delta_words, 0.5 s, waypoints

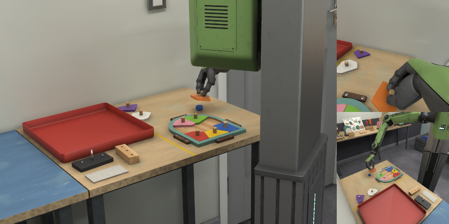R 99 642 1961, -35 92 -17, -43 0 90, 8, tips 14 36 124, 24 58 125, 6 58 125, -10 41 61. Base. Camera 727, -1 34 94, 100 4 0

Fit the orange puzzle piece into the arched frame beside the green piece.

R right 4 up 6 near 76 tipnear 7 ccw 29 tipright 1 close 8t500503499i500499500m500498499r500500500 B500500500
